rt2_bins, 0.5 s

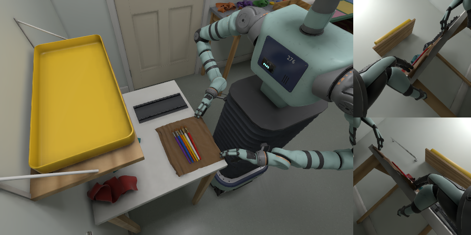R 318 -112 -14, 56 32 -76, 66 38 64, 65, tips 13 2 105, 18 78 106, 3 81 106. L 317 144 -15, 56 -32 -77, -66 38 -64, 68, tips 13 0 105, 18 -80 106, 4 -81 105. Base. Camera 673 336 709, -26 -53 -80, -91 40 3

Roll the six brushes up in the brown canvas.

0 132 130 132 128 128 128 81 128 124 127 128 127 127 128 123 128 131 126 132 128 128 128 74 128 132 127 128 128 127 128 133 128 128 128 128
